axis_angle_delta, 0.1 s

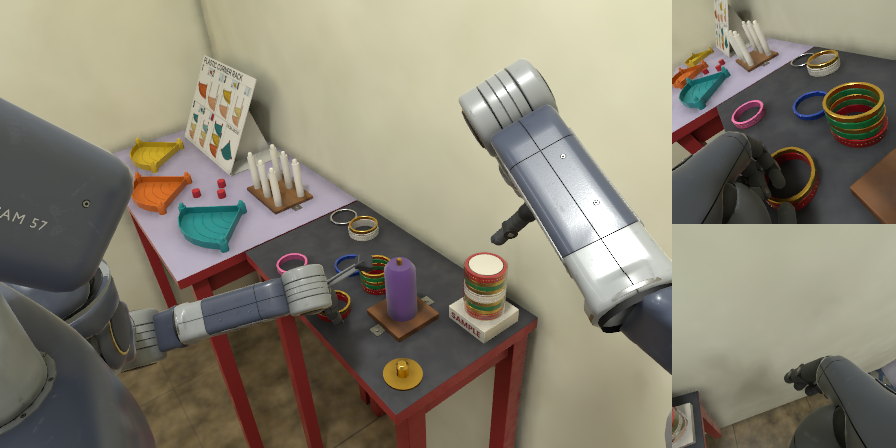R 574 -53 319, 11 36 -93, 63 -75 -21, 96, tips 15 -12 123, 21 106 124, 4 106 125, -13 107 122, -28 104 102. L 498 319 19, 27 -3 -96, -34 -94 -7, 7, tips 17 -31 107, 18 -63 108, 7 -44 72, -10 -41 62, -22 -40 56. Base. Camera 80 -298 718, 49 67 -55, 75 -65 -12

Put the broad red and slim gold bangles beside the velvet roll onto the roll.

right position: 0.0 0.0 0.0
left position: -0.3 0.5 1.6; rotation: -0.24 -0.97 0.00 4.2; gripper: 0.7; thumb: 0.0 0.0 0.0; index: 0.0 0.0 0.0; middle: 0.0 0.0 0.1; ring: 0.0 0.0 0.2; little: 0.0 0.0 0.2
base: 0.0 0.0 0.0
